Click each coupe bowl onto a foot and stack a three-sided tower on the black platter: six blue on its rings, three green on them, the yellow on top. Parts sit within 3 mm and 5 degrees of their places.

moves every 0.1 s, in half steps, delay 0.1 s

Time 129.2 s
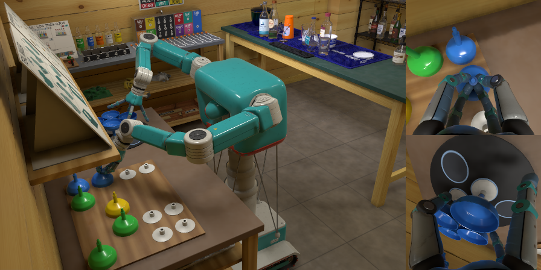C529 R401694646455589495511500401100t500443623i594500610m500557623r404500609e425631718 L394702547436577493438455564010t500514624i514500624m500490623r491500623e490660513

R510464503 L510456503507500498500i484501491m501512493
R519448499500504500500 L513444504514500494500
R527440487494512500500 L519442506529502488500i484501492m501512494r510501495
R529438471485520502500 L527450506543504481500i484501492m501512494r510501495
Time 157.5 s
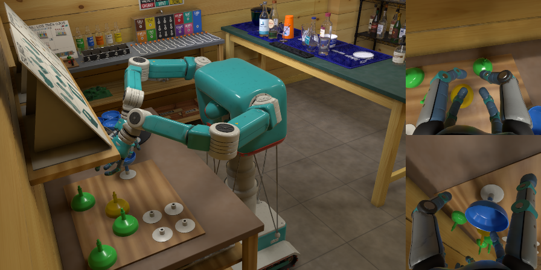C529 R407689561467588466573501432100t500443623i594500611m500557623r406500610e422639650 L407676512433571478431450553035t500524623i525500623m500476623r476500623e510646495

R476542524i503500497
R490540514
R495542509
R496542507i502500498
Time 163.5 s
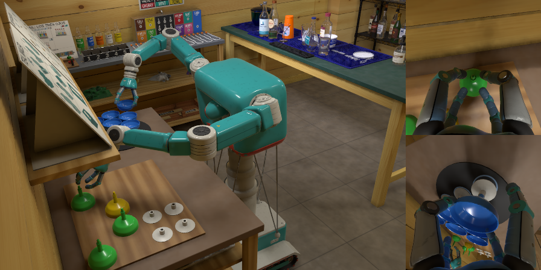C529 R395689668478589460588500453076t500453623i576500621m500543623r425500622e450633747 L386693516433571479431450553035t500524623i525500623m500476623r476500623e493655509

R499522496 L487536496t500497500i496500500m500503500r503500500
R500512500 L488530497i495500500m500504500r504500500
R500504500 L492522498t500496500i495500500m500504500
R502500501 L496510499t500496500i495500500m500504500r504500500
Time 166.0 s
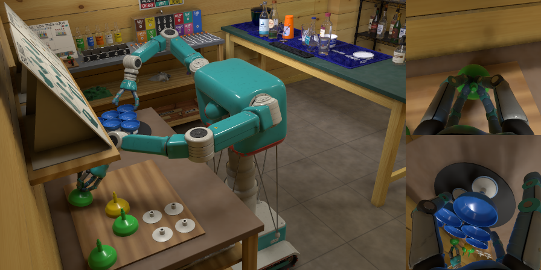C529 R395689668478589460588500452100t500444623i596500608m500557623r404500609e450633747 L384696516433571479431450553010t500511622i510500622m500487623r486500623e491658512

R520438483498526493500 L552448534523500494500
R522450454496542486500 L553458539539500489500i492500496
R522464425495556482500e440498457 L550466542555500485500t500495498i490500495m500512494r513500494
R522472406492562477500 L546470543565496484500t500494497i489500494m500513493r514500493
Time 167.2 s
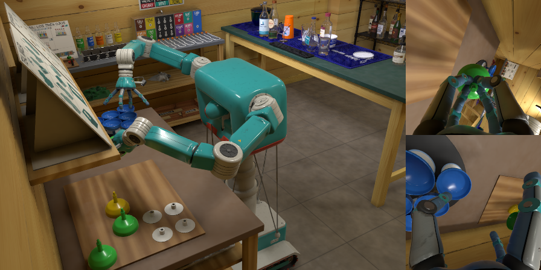C529 R408669616496590456482456412100t500444623i596500608m500557623r404500608e421631711 L414674544443557559418457462010t500510622i510500622m500487623r487500623e511662494

R519480401465538450500 L543472546560466489500
R519480401464534452500e483522458 L540476541555466489500
R520480406462528453500 L535478537549468490500
R518482420466524461500 L527482529536476492500
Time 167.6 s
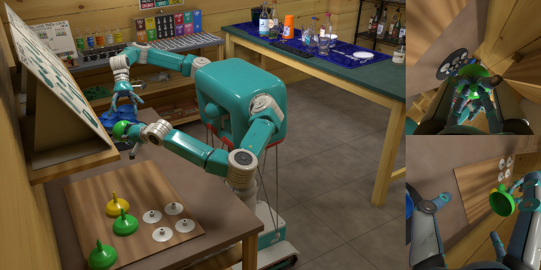C529 R412664593512573433443450435100t500444623i596500608m500557623r404500608e416636700 L423668553431535563430488429010t500510622i510500622m500487623r487500623e522667489

R512486437472518469500 L518488522523484494500
R508490461481512480500 L511494512511492497500
R506494481490506491500
R506496493
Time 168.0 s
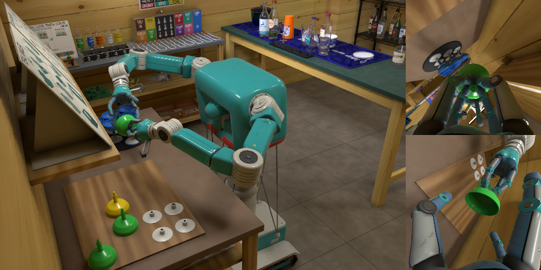C529 R414662580516557419426453452100t500444623i596500608m500557623r404500608e414642694 L426666557425529560438501422010t500510622i510500622m500487623r487500623e526665487

R502496499498500499500
hold
R501498502
L502496501
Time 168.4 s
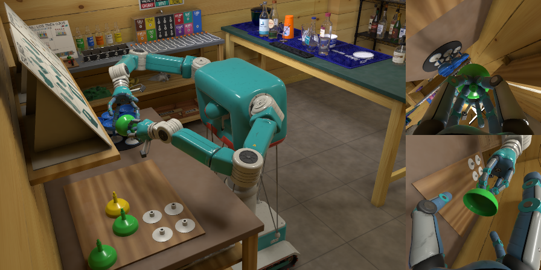C529 R414662580517556419425453453100t500444623i596500608m500557623r404500608e414642694 L426666557425529560438501422010t500510622i510500622m500487623r487500623e527665487

hold
hold
B498500496
B495500489
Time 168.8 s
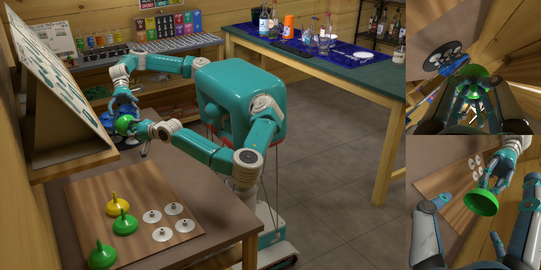C529 R414662580517556419425453453100t500444623i596500608m500557623r404500608e414642694 L426666557426529560438501422010t500510622i510500622m500487623r487500623e527665487

B492500480
L503496503 B489500472
B486499463
L499498502 B482498456
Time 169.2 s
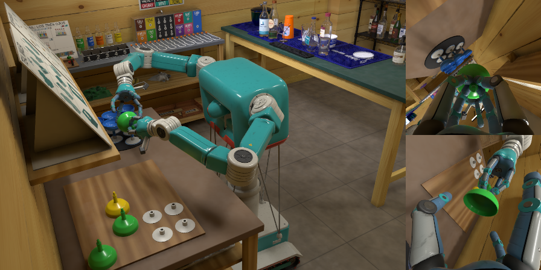C529 R415662588511556418422453458100t500444623i596500608m500557623r404500608e421642701 L426666565429529565433501426010t500510622i510500622m500487623r487500623e523665488

R501496502 B479497447
R503496503 L503496503 B477496436
B475495425
R499500502 B473495413
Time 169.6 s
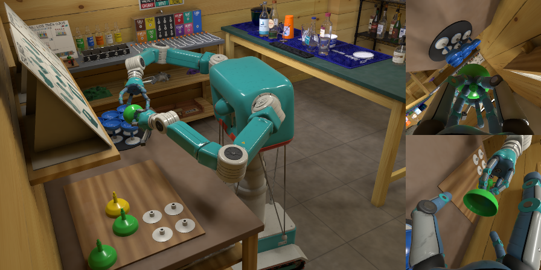C529 R421662605502556417418453467100t500444623i596500608m500557623r404500608e438642715 L429666580437529572425501434010t500510622i510500622m500487623r487500623e516665493

Lt500494496i490501495m499514492r514501492 B471494404
L501496502 B469492399
L501496502 B468490397
R502496501 B468488395
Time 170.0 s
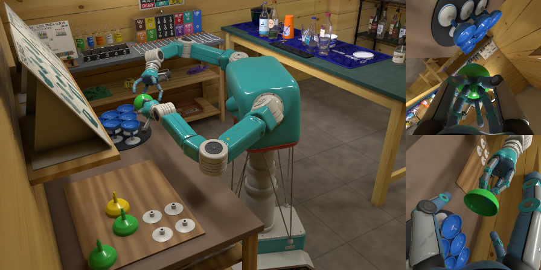C529 R432662632484556418413453485100t500444623i596500608m500557623r404500608e470643735 L434666607454529584412501452010t500510621i510500622m500487623r487500623e501665502

R500498500500502500500 Li490501495m499513493r514501492 B469486393
R500498500 B470485391
B470483392
L500498500 B469481393
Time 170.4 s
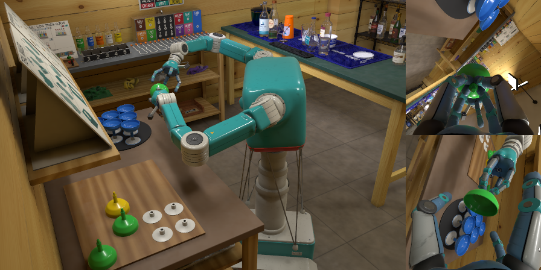C529 R449662660465556425412453507100t500444623i596500608m500557623r404500608e512642751 L446666635475529593403501474010t500510621i510500622m500487623r487500623e486665517

B470479395
B471477398
B472475401
B474472405
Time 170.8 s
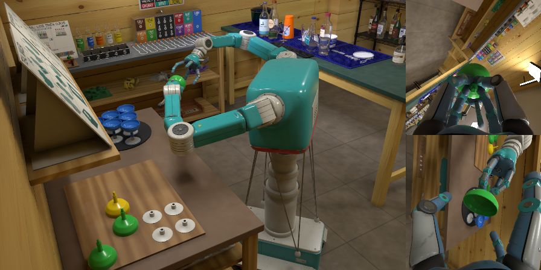C529 R471662682448556435416453527100t500444623i596500608m500557623r404500608e553642756 L462666658497529596400501497010t500510621i510500622m500487623r487500623e474665534

B475470410
B476469416
B479466423
B482465429
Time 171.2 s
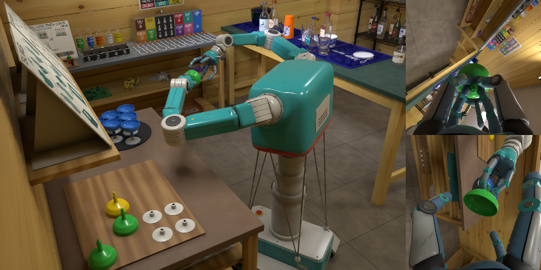C529 R491662696438556445422453541100t500444623i596500608m500557623r404500608e586642754 L477666674514529595401501514010t500510621i510500622m500487623r487500623e467665550

B484463434
L501498498 B486462442
B489461451
B492459459
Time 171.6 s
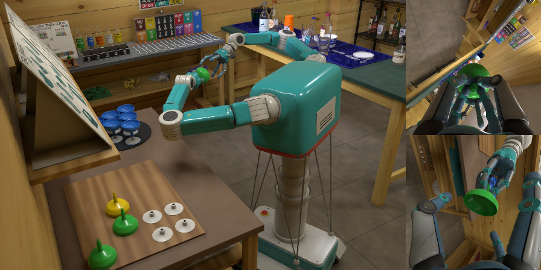C529 R503662702432556452427453549100t500444623i596500608m500557623r404500608e605642750 L487666682524529593403501524009t500510621i510500622m500487623r487500623e464665561

R500498500500498500500 Lt500494497i491501495m499513493r515501492
L498498499i491501495m499514493r515501492 B491457494
R499498498 Li491501495m499514493r515501492 B481455519
L500494485i491501496m499513493r515501492 B469458512
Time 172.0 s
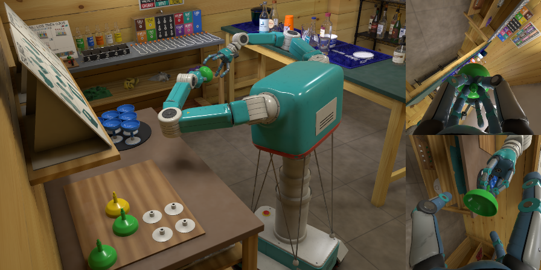C529 R505663703432556452426454550100t500444623i596500608m500557623r404500608e612643748 L489667683525529592403502526010t500510621i510500622m500487623r487500623e463665565

Li491501495m499514492r515501492 B459461510
R503498503 Li491501495m499514492r515501492 B450463518
Li490501495m499514492r515501492 B443465526
R502494494 Li491501496m499513493r515501492 B437467531
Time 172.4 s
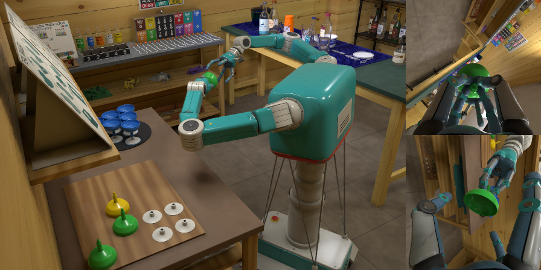C529 R511662680438556444421453541100t500444623i596500608m500557623r404500608e610643740 L497666658514529595401501514009t500510621i510500622m500487623r487500623e484665540

Li491501496m499513493r515501492 B432471535
L501496498i491501496m499513493r515501492 B430474537
Li490501495m499514493r515501492 B431478537
Li490501495m499514493r515501492 B432480539
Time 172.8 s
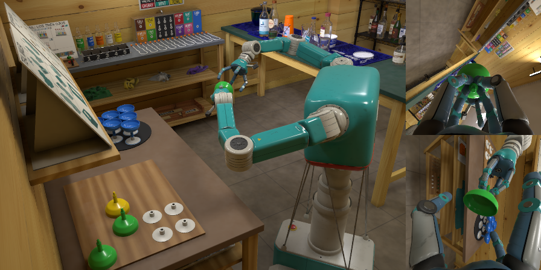C529 R526662649449556434415453526100t500444623i596500608m500557623r404500608e612642725 L516666625497529596400501497010t500510621i510500622m500487623r487500623e523665507

Li491501495m499514493r515501492 B436484535
R500498500 Li491501495m499514492r515501492 B441488530
Li491501495m499514492r515501492 B448491525
Li491501495m499514492r515501492 B457493518
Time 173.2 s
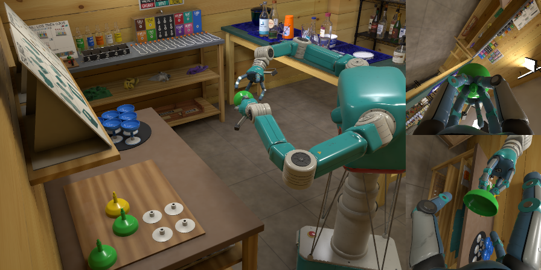C529 R544661622460556427412453512100t500444623i596500608m500557623r404500608e616643711 L538666597481529594402501480009t500510621i510500622m500487623r487500623e565665481

Li491501496m499514493r515501492 B467495510
R499500502 Li491501496m499514493r515501492 B477497500
Li491502496m499514493r515501492 B488498493
Li491502495m499514492r515501492 B500498495
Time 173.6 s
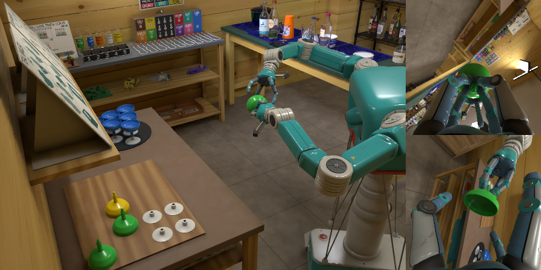C529 R554662613465556425412453507100t500444623i596500608m500557623r404500608e621642705 L550666587476529593403501474010t500510621i510500622m500487623r487500623e588665471

Li491502495m499514492r515502492 B511497506
Li491502495m499514492r515502492 B521498524
R501498498 Li491502496m499514493r515502492 B531498544
Li491502496m499514493r515502492 B541500562
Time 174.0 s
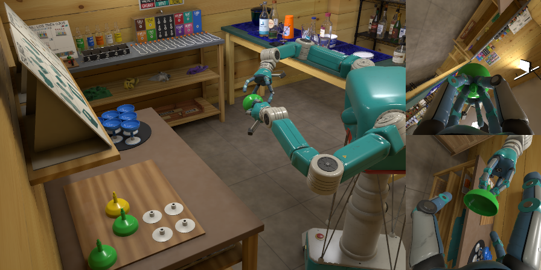C529 R548662615465556425412453507100t500444623i596500608m500557623r404500608e618643706 L544666589476529593403501475009t500510621i510500622m500487623r487500623e583665473

R497498497 L497500497i491502495m499514492r515502491 B549503573
R497500497 Li491502495m499514492r515502492 B556506579
L501498496i491502495m499514492r515502491 B562508577
Li491502496m499514493r515502492 B566511571
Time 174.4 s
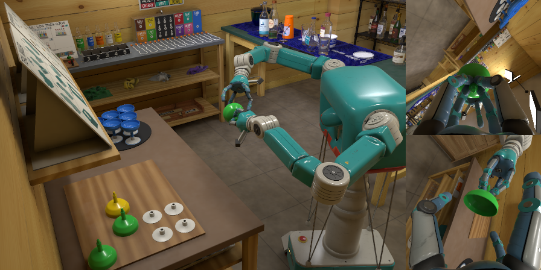C529 R522662593480556419412453490100t500444623i596500608m500557623r404500608e577643698 L523666567458529586410501456009t500510621i510500622m500487623r487500623e583665463

Li491502496m499514493r515502492 B568513565
Li491502495m499514492r515502491 B569515553
R498498499 Li491502495m499514492r515502491 B566516543
L501496502i491502495m499514492r515502491 B563517541
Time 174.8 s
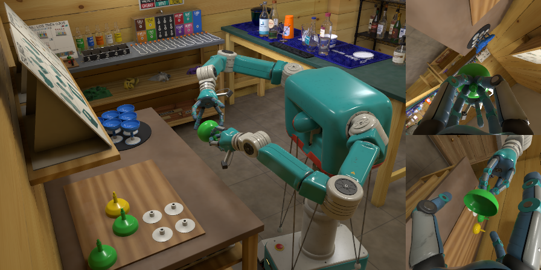C529 R493662559501556417418453468100t500444623i596500608m500557623r404500608e521643674 L501666534438529573424501435009t500510621i510500622m500487623r487500623e586665448

Li491502496m499514493r515502492 B557519536
Li491502496m499514493r515502492 B550520530
Li491502496m499514493r515502492 B542521522
Li491502495m499514492r515502491 B534523513
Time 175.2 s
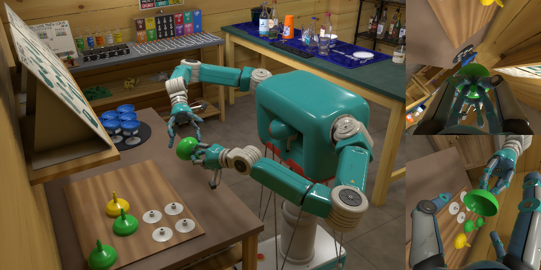C529 R473662527517556419425454453100t500444623i596500608m500557623r404500608e473643641 L485666504426529560437502422010t500510621i510500622m500487623r487500623e586665434

R505494504 Li491502495m499514492r515502491 B524524503
L503496505i491502495m499514492r515502491 B513525493
R505494506 L505494506i491502495m499514492r515502491
Li491502496m499514493r515502492
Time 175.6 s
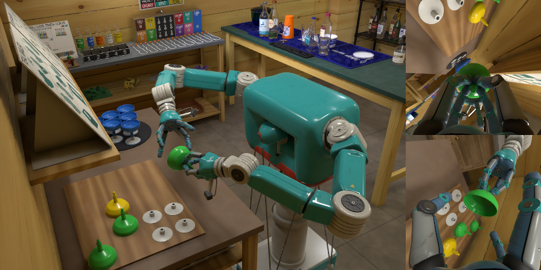C529 R468662519520556419427454450100t500444623i596500608m500557623r404500608e463642633 L481666497423529557440501420009t500510621i510500622m500487623r487500623e585665431

Li491502496m499514493r515502492
Li491502496m499514493r515502492
Li491502495m499514492r515502492
Li491502495m499514492r515502492
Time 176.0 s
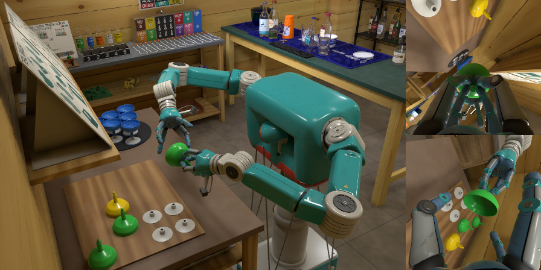C529 R467662523517556419425453453100t500444623i596500608m500557623r404500608e467643638 L479666501425529560438501422010t500510621i510500622m500487623r487500623e580665431

Li491502495m499514492r515502492
Li491502495m499514492r515502491
Li491502495m499514492r515502491
Li491502495m499514492r515502491
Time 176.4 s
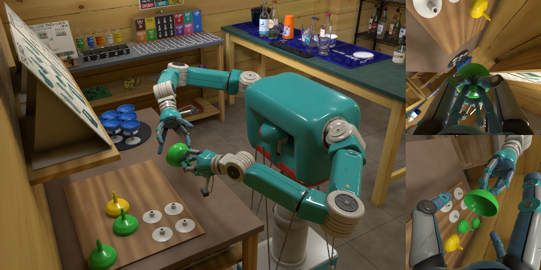C529 R468662523517556419426453452100t500444623i596500608m500557623r404500608e466642637 L480666500425529559438501421009t500510621i510500622m500487623r487500623e581665431

Li491502496m499514493r515502492 B502500500
Li491502496m499514493r515502492 B511500499
Li491502496m499514493r515502492 B526500499
Li491502495m499514492r515502491 B537500493
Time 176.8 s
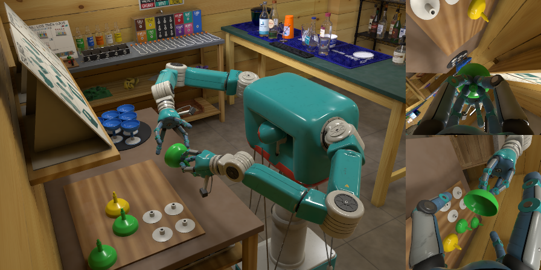C529 R466661520519555419427453451100t500444623i596500608m500557623r404500608e464642635 L478666497424529558440501420009t500510621i510500622m500487623r487500623e580665430

Li491502495m499514492r515502492 B541499485
Li491502495m499514492r515502492 B536498485
Li491502495m499514492r515502491 B523498489
Li491502495m499514492r515502491
